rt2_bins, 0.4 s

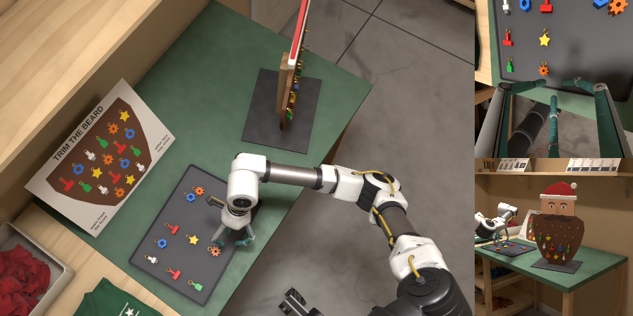R 457 -49 68, -5 26 -96, -11 -96 -25, 38, tips 0 -26 200, 22 13 200, -22 13 200. Base. Camera 195 87 1415, 31 -23 -93, -66 -75 -3

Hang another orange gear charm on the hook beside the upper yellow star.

0 132 156 115 93 119 126 200 128 128 128 128 128 128 128 128 128 128 128 128
